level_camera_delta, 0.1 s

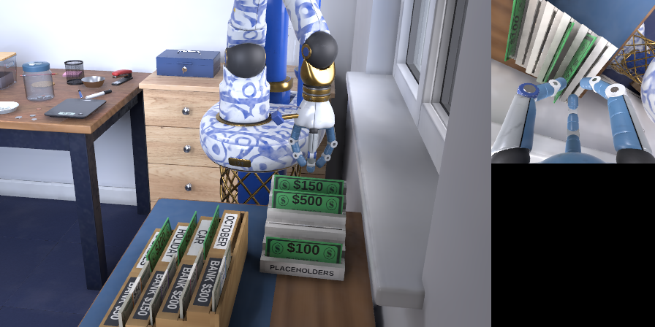R 152 473 1112, -1 100 1, 14 0 99, 25, tips 0 -20 146, 18 11 147, -18 10 147. Base. Camera 650, 0 39 92, 100 -1 0

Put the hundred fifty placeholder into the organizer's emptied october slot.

R499507498500500500501t500500501i500500500m501500499
